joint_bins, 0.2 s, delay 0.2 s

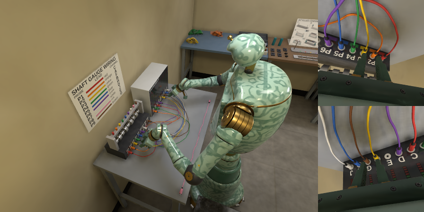R joints 25 34 -38 105 33 -85 77, 530 -255 80, 65 -10 -75, 17 99 1, 23. L joints 24 36 -36 106 36 -88 78, 523 269 81, 63 13 -77, -19 98 1, 23. Torso joints 425. Base. Camera 121 799 1014, 32 -65 -68, -92 -40 -5

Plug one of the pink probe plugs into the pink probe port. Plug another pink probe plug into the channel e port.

106 120 141 149 123 92 160 53 105 125 142 149 125 97 160 53 129 128 128 128
